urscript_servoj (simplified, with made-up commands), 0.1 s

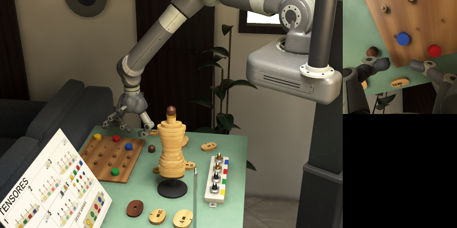R joints 13 84 41 80 125 -52 -119, 634 151 62, -1 0 -100, 99 12 -1, 36, tips 0 -31 158, 30 124 157, 0 28 160, -30 125 157. Torso joints 970. Base. Camera -520 1336 981, 56 -69 -45, -78 -63 -1
servoj([0.2284, 1.4586, 0.7235, 1.3918, 2.1776, -0.9132, -2.0701])
rq_move(195)
set_thumb([0.000, -0.031, 0.158])
set_index([0.030, 0.124, 0.157])
set_middle([0.000, 0.028, 0.160])
set_ring([-0.030, 0.125, 0.157])
set_torso([0.970])
set_base([0.000, 0.000, 0.0000])

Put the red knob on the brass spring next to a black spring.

servoj([0.1818, 1.5382, 0.7708, 1.1833, 2.2466, -1.0006, -2.1569])
rq_move(196)
set_ring([-0.030, 0.124, 0.158])
set_base([0.000, 0.000, -0.0001])
